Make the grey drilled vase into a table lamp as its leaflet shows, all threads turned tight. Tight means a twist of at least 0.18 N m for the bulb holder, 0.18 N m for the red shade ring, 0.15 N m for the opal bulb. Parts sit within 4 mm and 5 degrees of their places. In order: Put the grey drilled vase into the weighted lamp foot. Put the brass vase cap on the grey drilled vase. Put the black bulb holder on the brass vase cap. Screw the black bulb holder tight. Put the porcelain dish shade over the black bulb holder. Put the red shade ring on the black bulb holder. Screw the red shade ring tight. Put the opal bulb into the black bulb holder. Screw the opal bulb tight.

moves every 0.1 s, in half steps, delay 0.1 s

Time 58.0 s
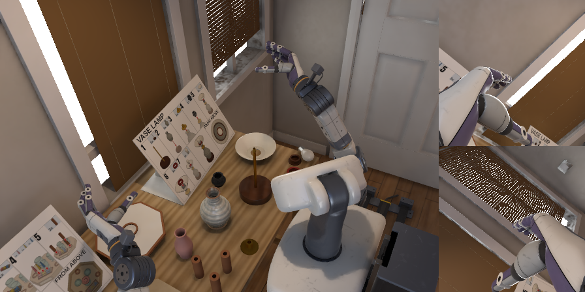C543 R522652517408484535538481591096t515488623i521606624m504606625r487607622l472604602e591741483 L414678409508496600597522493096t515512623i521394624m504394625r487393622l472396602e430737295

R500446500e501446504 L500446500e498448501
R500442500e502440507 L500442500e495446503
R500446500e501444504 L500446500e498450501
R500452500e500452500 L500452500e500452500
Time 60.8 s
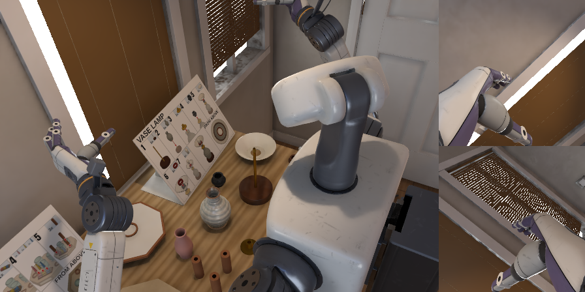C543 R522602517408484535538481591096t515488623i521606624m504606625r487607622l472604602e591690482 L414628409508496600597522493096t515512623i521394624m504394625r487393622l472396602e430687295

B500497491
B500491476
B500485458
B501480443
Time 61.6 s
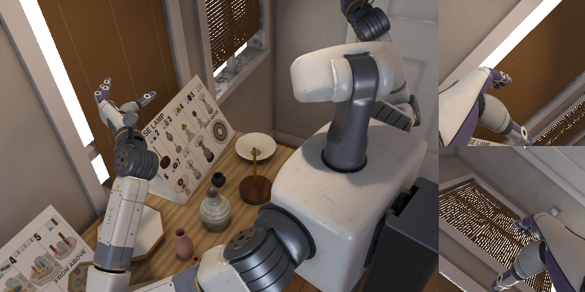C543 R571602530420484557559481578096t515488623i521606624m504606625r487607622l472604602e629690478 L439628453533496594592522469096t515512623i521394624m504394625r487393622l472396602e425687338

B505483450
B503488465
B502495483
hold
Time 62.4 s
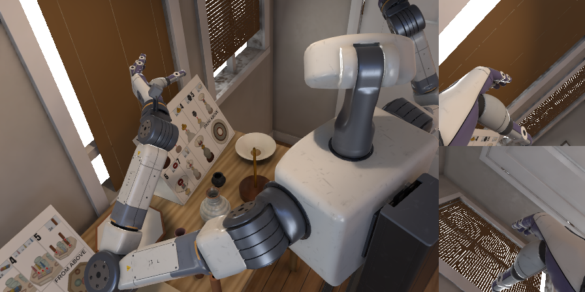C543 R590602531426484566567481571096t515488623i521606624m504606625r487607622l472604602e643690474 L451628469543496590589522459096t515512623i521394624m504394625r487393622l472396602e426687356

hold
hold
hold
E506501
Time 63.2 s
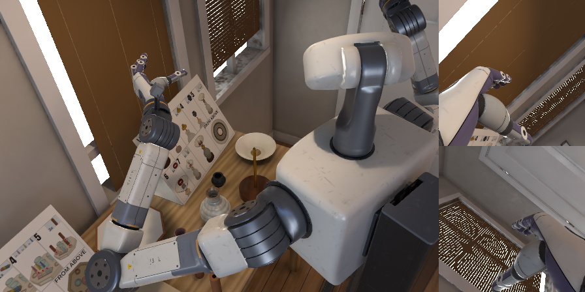C543 R590602531426484566567481571096t515488623i521606624m504606625r487607622l472604602e643690474 L451628469543496590589522459096t515512623i521394624m504394625r487393622l472396602e426687357

E593520
E564514
hold
hold
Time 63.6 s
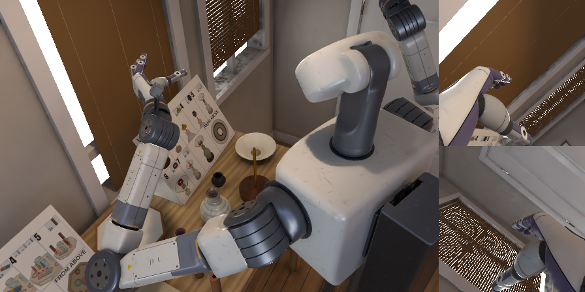C543 R590602531426484566567481571096t515488623i521606624m504606625r487607622l472604602e643690474 L451628469543496590589522459096t515512623i521394624m504394625r487393622l472396602e426687357

hold
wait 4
Lr500501500
Li501500500m501500500r500518501l500505503
Li502500500r501547490l503533506
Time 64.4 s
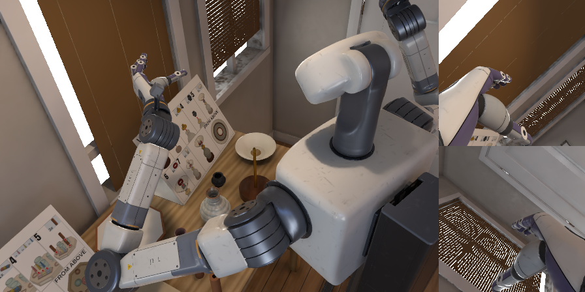C543 R590602531426484566567481571096t515488623i521606624m504606625r487607622l472604602e643690474 L451628469543496590589522459096t515512623i521394624m504394625r487398622l472397603e426687357

Li502500500m502500500r502562461l507560489
Lr502543450l507557460
Lr501517458l502529455
Ll500504471
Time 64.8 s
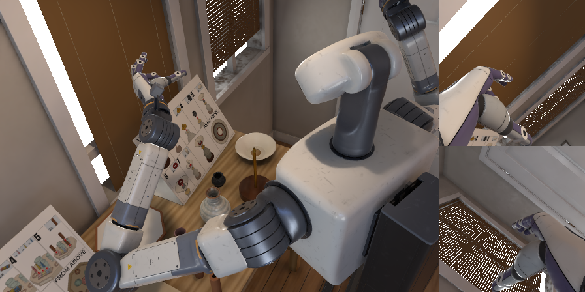C543 R590602531426484566567481571096t515488623i521606624m504606625r487607622l472604602e643690474 L451628469543496590589522459096t515512623i523394624m506394625r489459578l478462579e426687357

Lr501501493l500498489
hold
Rr500499500
Ri501500500m501500500r500482501l500495503 Ll501500499
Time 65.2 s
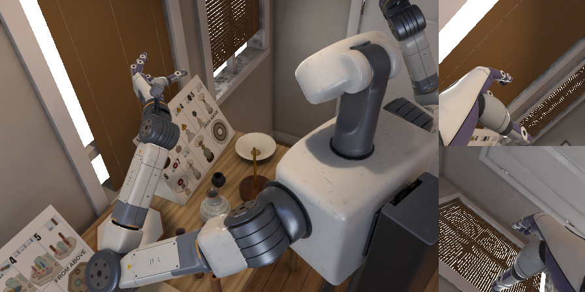C543 R590602531426484566567481571096t515488623i521606624m504606625r487606622l472604602e643690474 L451628469543496590589522459096t515512623i523394624m506394625r490460566l478461560e426687357

Ri502500500r501452490l503467506
Ri502500500m502500500r502438461l507440489
Rr502457449l507443460
Rr501483462l502471455
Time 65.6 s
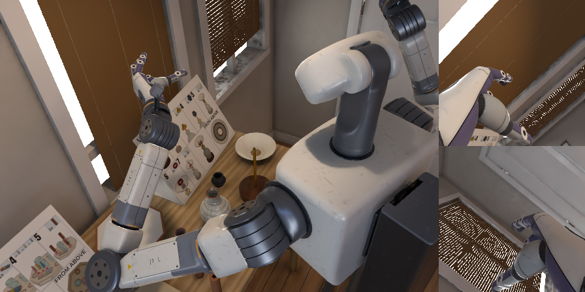C543 R590602531426484566567481571096t515488623i523606624m506606625r489542586l478544591e643690474 L451628469543496590589522459096t515512623i523394624m506394625r491460566l479461560e426687357

Rr501498481l500496471
Rl500502489
Rt500504501i500494501m500495500r500500496 Lt500496501i500506501m500505500
R498502499t500512501i500485501m500488500l501500498 L500504500t500488501i500515501m500512500
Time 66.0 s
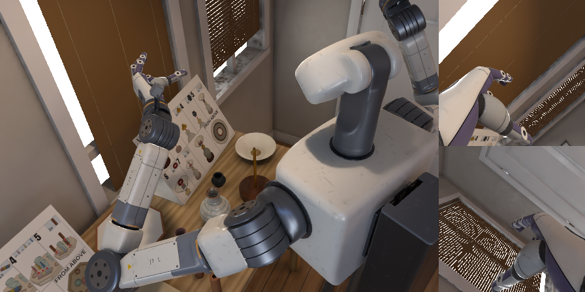C543 R590602531426484566567481571096t515489623i523604625m506605625r490540567l478539561e643690474 L451628469543496590589522459096t515511623i523396625m506395625r491460566l479461560e426687357

R498506499499496497500i501486501m500488500 L502512496497502501500i501514501m500512500
R494522493495490491500t500513500i501489500m500488500 L503540488487506505500t500487500i501511500m500512500
R493538488493482486500t500510500i500496500m500489500 L508570477478512509500t500490500i500504500m500510500
R489552481491476481500t500506500i500496500m500495500 L510594469470516512500t500494500i500504500m500505500
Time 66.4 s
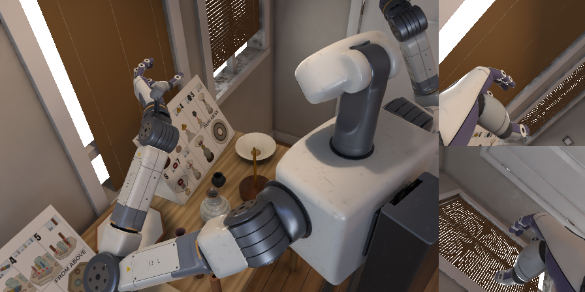C543 R589607530421491560561479577067t515506624i524588626m506587625r490540567l479539560e643693473 L452637467547506588586521453067t515494624i524412626m506412625r491460566l479461560e425685350

R487558481492472479500i499500500m501500500 L513606464466518515500i499500500m501500500e488450404
R487560481493470477500t500506500i500497500m500499500r500501499l500500499 L514610465466520517500t500494500i500503500m500502500r500499499l500500499
R486560482493470477500t500502500i500498500m500498500 L514610467466520517500t500498500i500502500l500500499
R486562482494472475500t500505500m500496500r500500499 L515612467465520519500t500494500m500504500
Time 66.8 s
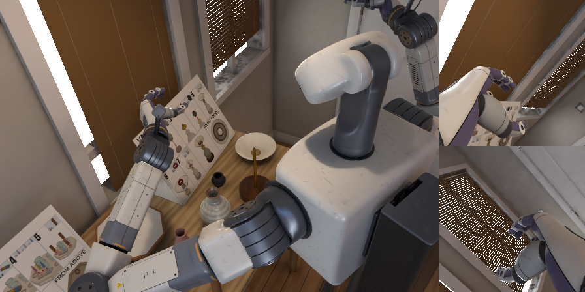C543 R586619525410506544542475588061t515510624i524585626m506586625r490541566l478539559e642700466 L455658460555529578577517439061t515490624i524415626m506414625r491459565l479461559e423677334

R485560484496472476500t500498500m500499500 L515610467466520520500t500502500m500501500r499500501l500500501
R484560482499472475500 L515612467466520520500
R484560482500470476500r500500501 L515612467468520520500
R484562482503470475500t500499500 L515612467467518522500t500501500
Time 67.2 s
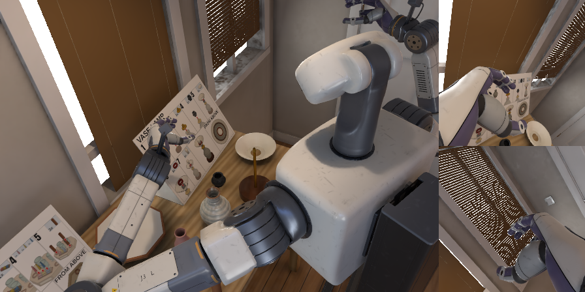C543 R583631521406521527520471593062t515508624i524585626m506585625r490540566l478539559e643705460 L458680453559552562566513426062t515492624i524415626m506415625r490460566l479461560e424670326

R484562483503470475500 L517612468467520522500
R484560483505472476500 L516612470469520523500
R482562483505472476500 L516612470469520523500e497500505
R483560481507472477500 L520610472471518524500
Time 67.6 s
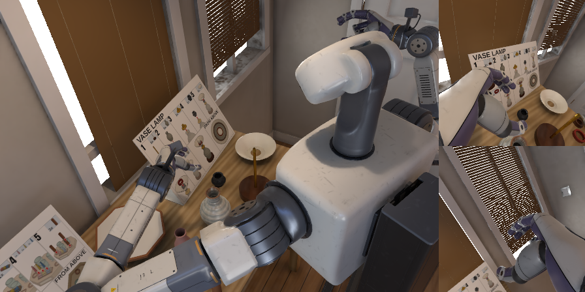C543 R580641518406533512501467594062t515508624i524585626m506586625r490540566l478539559e643708455 L461700447557569545557507418062t515492624i524415626m506415625r490460566l479461560e424670326

R483560481508472477500 L520604476474516523500
R483562481510472478500 L524594482478514518500
R482562483510472478500 L520576490485510513500
R482562483512472479500 L517552497491506509500
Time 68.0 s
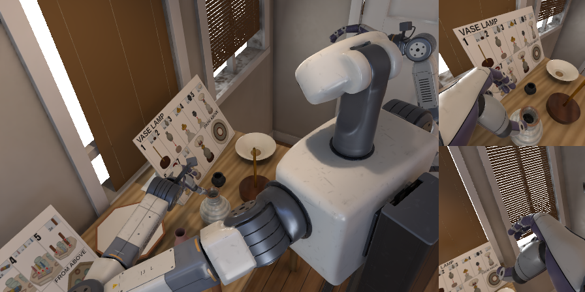C543 R577653514411546498479463590062t515508624i524585626m506586625r490540566l478539559e642711451 L465718443552581529548501412062t515492624i524415626m506415625r490460566l479461560e424674329

R481562480514472480500 L511532501
R481562480516472481500 L506514501
R482562478516472481500 L503506499
R481562480517472484500
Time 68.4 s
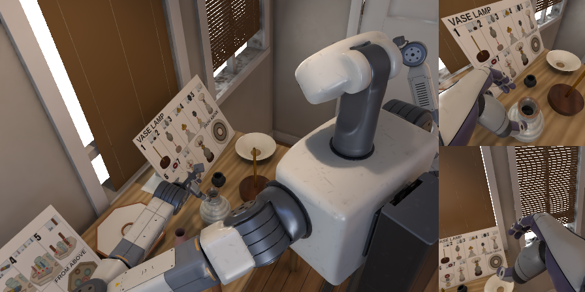C543 R573667509420559487456458579062t515508624i524585626m506586625r490540566l478539559e641713448 L466722443550582527547500412062t515492624i524415626m506415625r490460566l479461560e424676330

R482562478518472484500
R481564480520472485500
R482562478520472485500
R482562478519472487500
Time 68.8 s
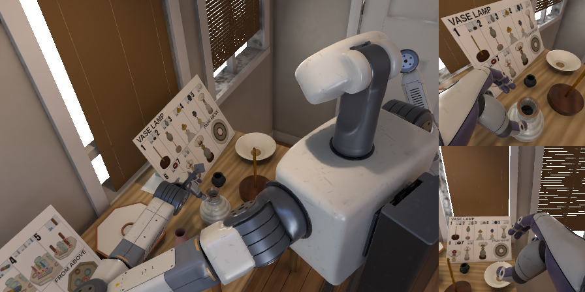C543 R570679504429568481438454564062t515508624i524585626m506586625r490540566l478539559e639716445 L466722443550582527547500412062t515492624i524415626m506415625r490460566l479461560e424676330

R480562477521472488500
R480564477522472491500
R482562478523472493500
R482564476523472493500
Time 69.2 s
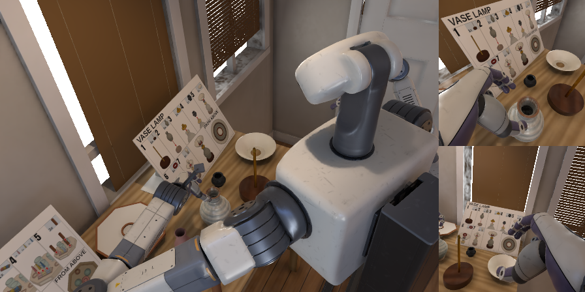C543 R566691500437575479426450544062t515508624i524585626m506586625r490540566l478539559e637718442 L466722443550582527547500412062t515492624i524415626m506415625r490460566l479461560e424676330

R482562476523472493500
R482564476522474495500
R482564478523474498500
R482562478522474499500
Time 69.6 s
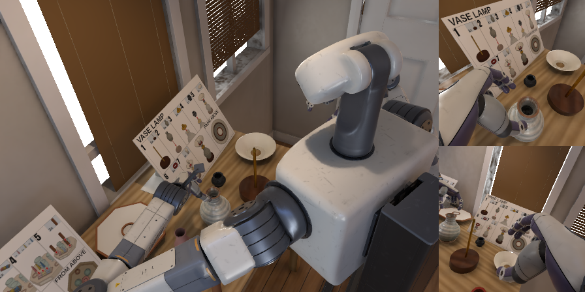C543 R563704496443579480418447522062t515508624i524585626m506586625r490540566l478539559e635721438 L466722443550582527547500412062t515492624i524415626m506415625r490460566l479461560e424676330

R483556479522476501500
R490540484515482501500
R495522491509490500500
hold
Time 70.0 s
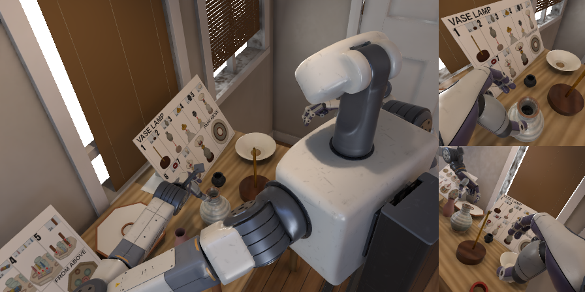C543 R561710493444581482417445509062t515508624i524585626m506586625r490540566l478539559e633723436 L466722443550582527547500412062t515492624i524415626m506415625r490460566l479461560e424676330

hold
hold
L504504502
L505510504
L512522508498500499500
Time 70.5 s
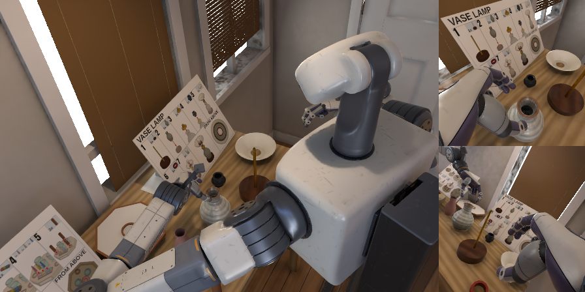C543 R562710493444581482417445509062t515508624i524585626m506586625r490540566l478539559e633723436 L467723443550582527547500412062t515492624i524415626m506415625r490460566l479461560e424677331

L515530509
L519536511
L518534513
L519534511
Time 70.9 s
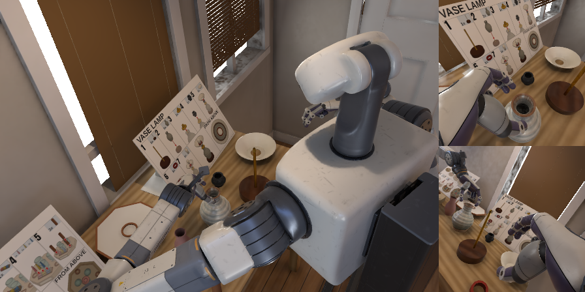C543 R562710493444581482417445509062t515508624i524585626m506586625r490540566l478539559e633723436 L470729445550582527547499412062t515492624i524415626m506415625r490460566l479461560e425682334

L520530509
L514524507
L511514505
hold
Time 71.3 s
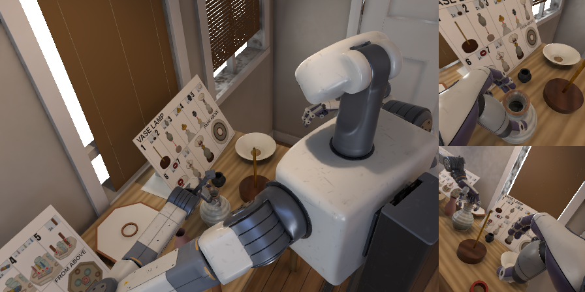C543 R562710493444581482417445509062t515508624i524585626m506586625r490540566l478539559e633723436 L473734447550582527547500412062t515492624i524415626m506415625r490460566l479461560e427686336

L502502501
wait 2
Lt500495500i500504500m500505500
hold
Lt500495500i500504500m500505500
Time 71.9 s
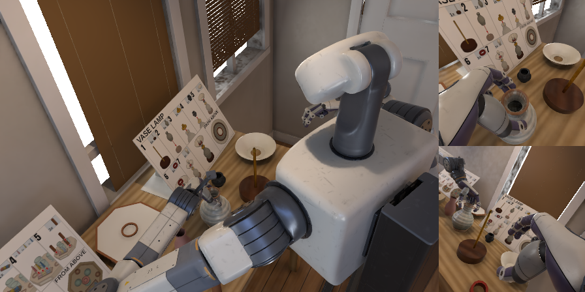C543 R562710493444581482417445509062t515508624i524585626m506586625r490540566l478539559e633723436 L473734447550582527547500412055t515488624i524418626m506418625r490460566l479461560e427687336

Lt500496500i500505500m500505500
Lt500496500i500505500m500505500
Lt500496500i500505500m500505500
Lt500496500i500506500m500505500
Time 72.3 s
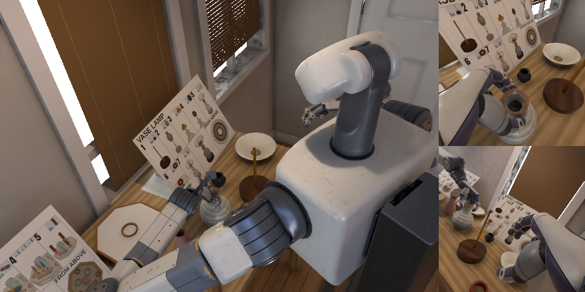C543 R562710493444581482417445509062t515508624i524585626m506586625r490540566l478539559e633723436 L473734447550582527547500412045t515484624i524424626m506424625r490460566l479461560e427687336

Lt500496500i500506500m500505500
Lt500501500i500506500m500505500
Li500506500m500505500
Li500506500m500505500
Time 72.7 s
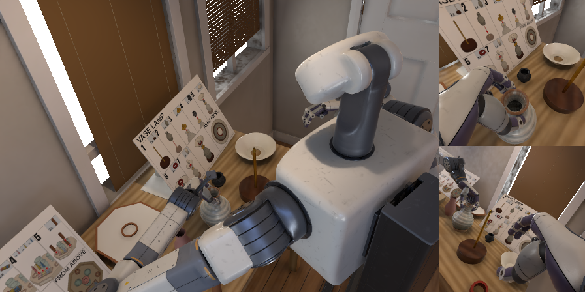C543 R562710493444581482417445509062t515508624i524585626m506586625r490540566l478539559e633723436 L473734447550582527547500412038t515484624i524431626m506430626r490460566l479461560e427687336

Lt500499500i500502500m500501500
Lt500486498i499506498m500505498r500500498l500500498
Lt502473494i499511496m500510495r500500497
Lt503466490i498516494m499515493l501500497
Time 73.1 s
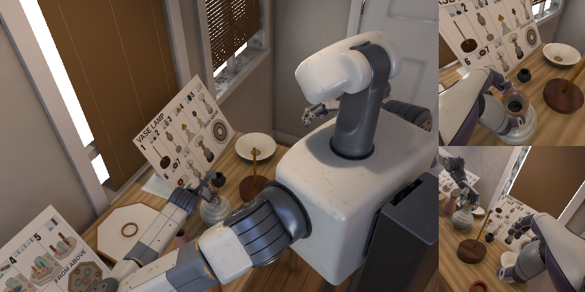C543 R562710493444581482417445509062t515508624i524585626m506586625r490540566l478539559e633723436 L473734447550582527547500412034t515481624i524433625m507431625r490460564l478461558e427687336

Lt502475494i498512497m499512496r500500497
L500498500t501478495i498510497m499511496r500500497l501499497
L500492500t502475494i499512497m500513496
L500480500t502471492i499514495m500514494r500500497l500500498
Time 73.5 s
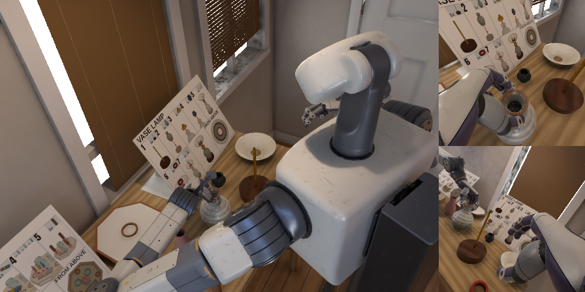C543 R562710493444581482417445509062t515508624i524585626m506586625r490540566l478539559e633723436 L473733447550582527547499412034t515481624i524433625m506431625r490460561l479460555e427687336

L500464500500502500500t503473493i498513496m500513495l500500498e489478504
L502444501t504472492i498513496m499514494r500499497l500500498e486468507
L501422503500504500500t504468491i498515496m499516494r500499497l500499498
L504402506500506500500i498514496l500499498
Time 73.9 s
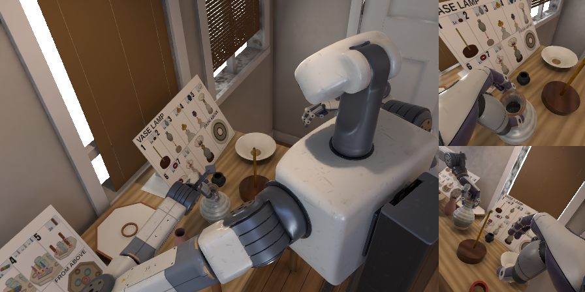C543 R561710493444581482417445509062t515508624i524585626m506586625r490540566l478539559e633722436 L473722447551582526546499411032t515480624i524435625m506431625r490459558l478459553e425682337

L506390507500508500500r500499498l500499498
L511382510500508500500
L513376510500508500500
L516376514500510500500r500498499
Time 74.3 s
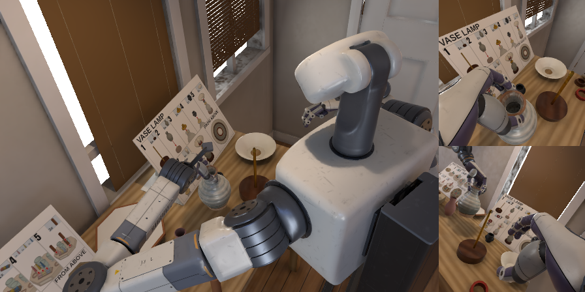C543 R561710493444581482417445509062t515508624i524585626m506586625r490540566l478539559e633722436 L475701449552582523542500409032t515480624i523434625m506431625r490458556l478459551e421674341

L518382517500510500500
L525394523500510500500e487462560
L533408529500510500500e491466571
L541420535500510500500e496470580
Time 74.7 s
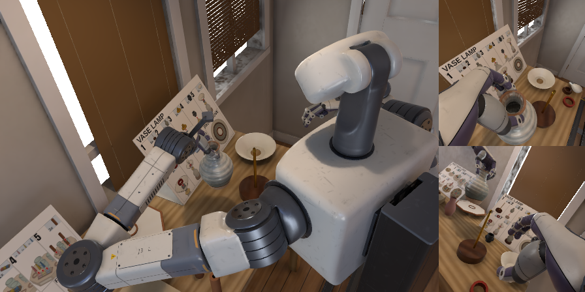C543 R561710493444581482417445509062t515508624i524585626m506586625r490540566l478539559e633722436 L480682453553583520535500406032t515480624i523434625m506431625r490457556l478459551e419667352

L547428540500510500500e502476589
L556440546501510498500e508478595
L562454551501510498500e513482595
L568468557500510500500
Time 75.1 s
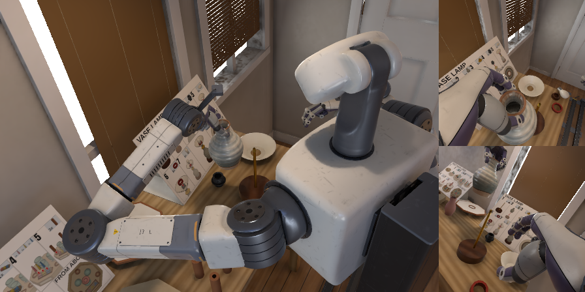C543 R561710493444581482417445509062t515508624i524585626m506586625r490540566l478539559e633723436 L489672461554582517530500405032t515480624i523434625m506431625r490457556l478459551e420663369

L573480561500510500500
L573494561500508500500
L568508557500508500500
L555520543
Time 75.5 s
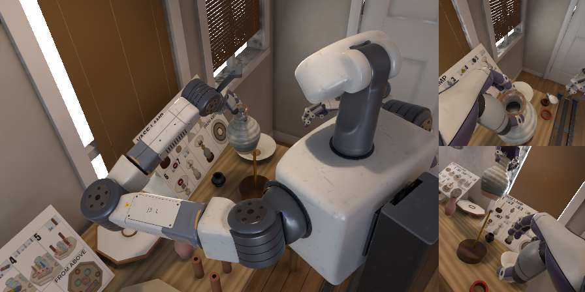C543 R562711493444581482417445509062t515508624i524585626m506586625r490540566l478539559e633722436 L504671473555583512523499403032t515480624i523434625m506431625r490457556l478459551e426662387

L537526530503504499500t505469491
L521526517
L508520506
L502510501500500500500
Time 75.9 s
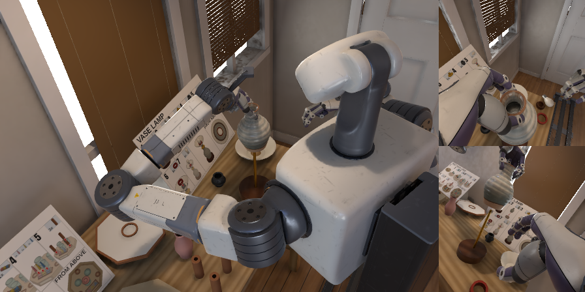C543 R561710493444581482417445509062t515508624i524585626m506586625r490540566l478539559e633722436 L508676476556582512522500402032t516480624i523434625m506432625r490457556l478459551e429666392

hold
hold
hold
hold
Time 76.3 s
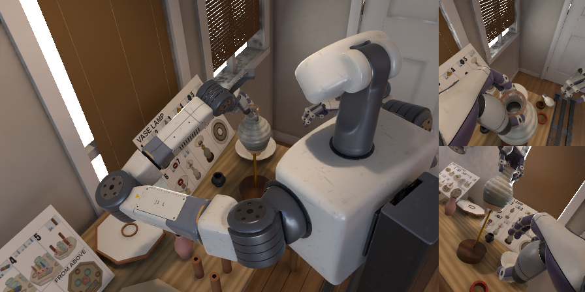C543 R562710493444581482417445509062t515508624i524585626m506586625r490540566l478539559e633722436 L508676476555582512522500402032t516480624i523434625m506432625r490457556l478459551e429666392

hold
L501498498
L502498496t502469491
hold
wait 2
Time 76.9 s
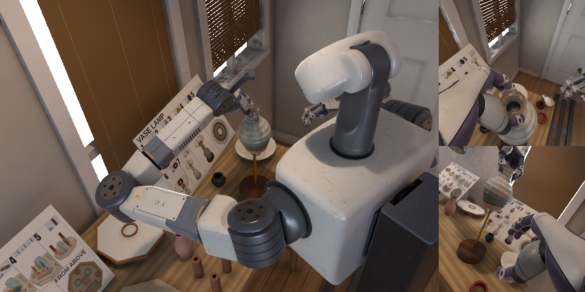C543 R562710493444581482417445509062t515508624i524585626m506586625r490540566l478539559e633722436 L508676476555582512522500403032t515480624i523434625m506432625r490457556l478459551e429666392

L502498501500500504500
L504500502500500509500
L505504503501500512500
L505508503500500509500
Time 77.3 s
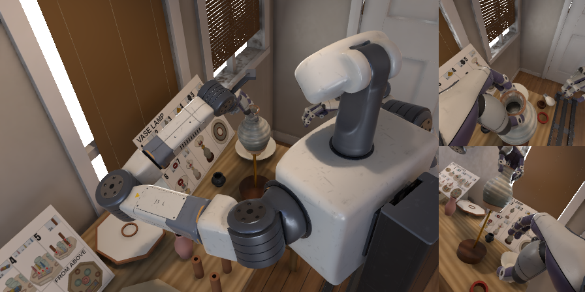C543 R561710493444581482417445509062t515508624i524585626m506586625r490540566l478539559e633722436 L508677476553584512522500403032t515480624i523434625m506432625r490457556l478459551e430665394

L504512500499500506500
L501514498
L498516499
L498516499
